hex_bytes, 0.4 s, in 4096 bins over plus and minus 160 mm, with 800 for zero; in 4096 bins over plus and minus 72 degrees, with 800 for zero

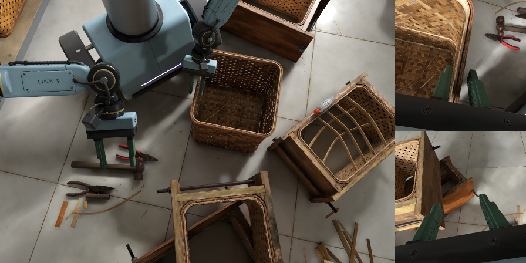R -191 680 118, 6 57 -82, -100 0 -7, 61. L 4 922 424, -13 81 -58, -98 -2 20, 25. Camera 1179, 1 96 28, 100 -1 0

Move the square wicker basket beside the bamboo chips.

800800800800800800725800800800800800800E0B
